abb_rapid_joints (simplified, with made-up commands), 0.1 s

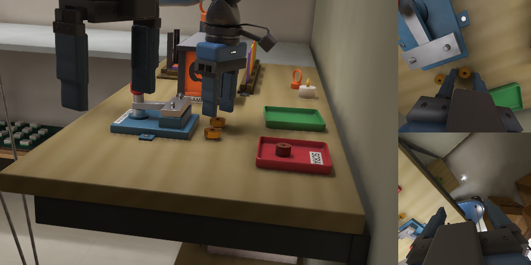R joints -16 26 81 0 -107 16, 570 -80 157, 0 0 -100, 0 -100 0, 94. L joints 15 7 88 0 -95 159, 464 320 39, 0 0 -100, 10 100 -1, 42. Torso joints 747. Camera 933 -463 280, -52 80 -31, 83 56 5
T_ROB_R: MoveAbsJ [-15.5,26.4,80.9,0.0,-107.3,15.5], v10, fine, tool0;
T_ROB_R: g_MoveTo 94.0;
T_ROB_L: MoveAbsJ [15.4,6.6,87.9,0.3,-94.6,159.1], v10, fine, tool0;
T_ROB_L: g_MoveTo 42.2;
Set_torso [746.6];

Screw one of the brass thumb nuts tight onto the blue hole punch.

T_ROB_L: MoveAbsJ [15.4,6.7,86.5,0.3,-93.3,158.9], v60, fine, tool0;
